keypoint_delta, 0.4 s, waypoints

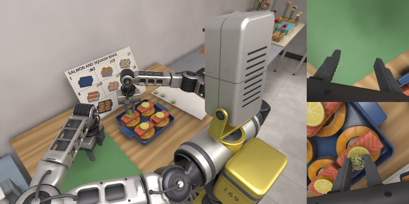R -104 669 699, 1 100 0, -97 1 -25, 23. L -211 633 429, 0 100 0, 18 0 98, 62. Base. Camera 755, 2 65 76, 100 -3 0

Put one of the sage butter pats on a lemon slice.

R498510499494501498503500501 L500500500500500501500500501 B500500500
